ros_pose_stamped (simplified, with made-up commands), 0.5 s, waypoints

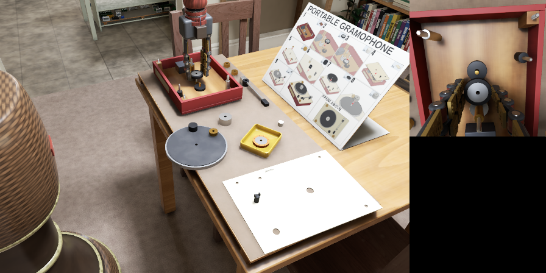R 681 138 102, 0 0 -100, -100 1 0, 44. Base. Camera 294 -766 658, 32 69 -65, 91 -42 0
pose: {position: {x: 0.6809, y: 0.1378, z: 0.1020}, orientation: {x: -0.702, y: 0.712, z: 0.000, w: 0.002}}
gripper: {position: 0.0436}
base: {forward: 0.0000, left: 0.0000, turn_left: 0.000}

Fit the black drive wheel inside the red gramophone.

pose: {position: {x: 0.6811, y: 0.1374, z: 0.0918}, orientation: {x: -0.702, y: 0.712, z: 0.000, w: 0.002}}
gripper: {position: 0.0339}
